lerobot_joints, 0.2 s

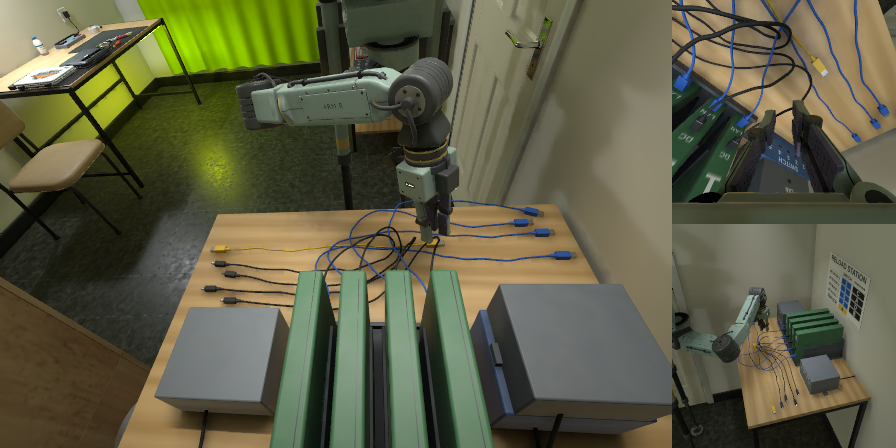R joints 62 101 -70 113 105 -92 16, 684 1 142, 17 13 -98, -62 78 0, 21. Torso joints 587. Camera 1054 -142 592, -67 -5 -74, 5 99 -11
{"j1.pos": 62.3, "j2.pos": 100.5, "j3.pos": -69.5, "j4.pos": 113.5, "j5.pos": 104.7, "j6.pos": -92.4, "j7.pos": 16.1, "grip.pos": 17, "t1.pos": 587.5}

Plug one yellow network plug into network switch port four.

{"j1.pos": 64.0, "j2.pos": 96.9, "j3.pos": -68.3, "j4.pos": 116.9, "j5.pos": 105.7, "j6.pos": -92.8, "j7.pos": 4.3, "grip.pos": 17, "t1.pos": 588.2}
